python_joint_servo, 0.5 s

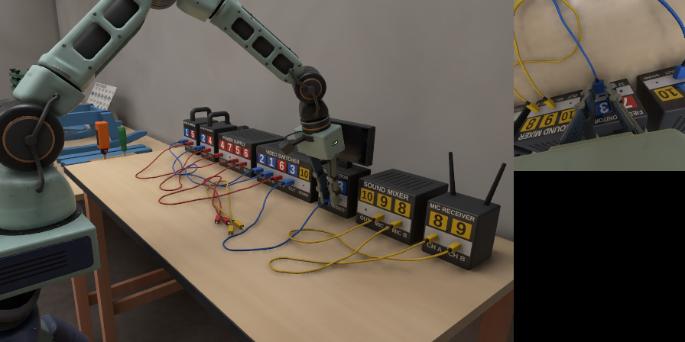R joints -3 40 -23 93 32 36 -36, 637 -126 63, 30 -1 -95, 1 100 0, 20. Torso joints 317. Base. Camera -70 -751 415, 59 75 -30, 79 -61 0
arm.servo_j([-0.045, 0.703, -0.393, 1.617, 0.552, 0.620, -0.626])
arm.gripper.move(0.020)
torso.move(0.317)
base.move(0.000, 0.000, 0.000)

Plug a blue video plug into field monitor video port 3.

arm.servo_j([-0.054, 0.778, -0.420, 1.490, 0.566, 0.682, -0.599])
arm.gripper.move(0.000)
